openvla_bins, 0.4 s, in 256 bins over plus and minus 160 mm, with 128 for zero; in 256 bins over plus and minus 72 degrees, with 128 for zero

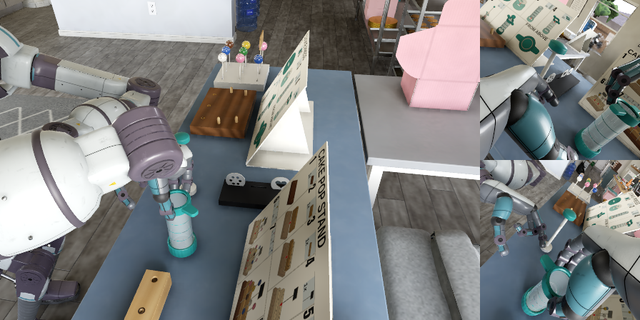R -133 80 747, 0 79 62, 16 -61 78, 52, tips 20 23 153, 34 96 155, 9 96 154. L -214 75 873, 59 77 -25, -76 41 -51, 56, tips 21 -6 153, 21 -110 155, 9 -54 93. Base. Camera 667, -1 -80 -61

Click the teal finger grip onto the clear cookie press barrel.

128 129 129 128 128 128 120 125 101 134 129 144 130 128 144 131 128 128 128 128 128 128 121 128 128 128 128 128 128 128 128 128 128 128 128
